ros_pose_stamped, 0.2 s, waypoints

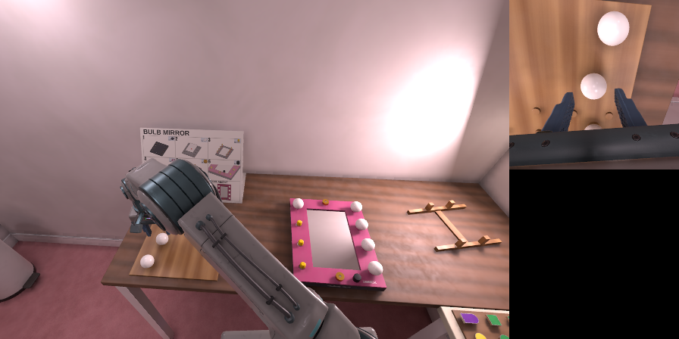R 486 466 77, 0 0 -100, -8 100 0, 54. Base. Camera 7 149 782, 75 -2 -67, -2 -100 0
pose: {position: {x: 0.4856, y: 0.4660, z: 0.0773}, orientation: {x: -0.040, y: 0.999, z: 0.002, w: 0.002}}
gripper: {position: 0.0536}
base: {forward: 0.0000, left: 0.0000, turn_left: 0.000}

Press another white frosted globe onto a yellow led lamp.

pose: {position: {x: 0.4869, y: 0.4653, z: 0.0774}, orientation: {x: -0.040, y: 0.999, z: -0.003, w: 0.000}}
